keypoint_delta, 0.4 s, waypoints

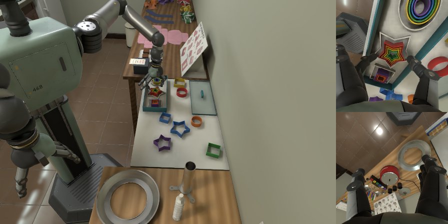R -310 541 288, 0 100 0, 62 0 79, 126, tips 0 -75 145, 23 74 147, 0 74 147, -23 74 147. L -45 826 1076, -4 100 -4, 94 5 33, 70, tips 0 45 145, 23 -100 132, 0 -43 147, -23 -98 133. Base. Camera 896, 3 70 71, 100 -5 0

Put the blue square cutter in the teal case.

R500500500501499499501499499 L540493366483501535521499460t500502500i500498498m500499500r500496496 B500500500
